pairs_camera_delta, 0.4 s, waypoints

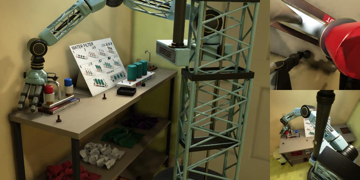R -486 64 1475, -9 96 28, -8 27 -96, 77, tips 0 -53 176, 30 124 157, 0 47 178, -30 124 157. Camera 1400, 3 -95 -30

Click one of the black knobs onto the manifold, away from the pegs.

position x=-1 y=+0 z=+0 rotation rx=-0.5 ry=+0.5 rz=+0.1 grip=-32 thumb thumb_x=+0 thumb_y=+16 thumb_z=+0 index index_x=+0 index_y=-1 index_z=+1 middle middle_x=+0 middle_y=-18 middle_z=+0
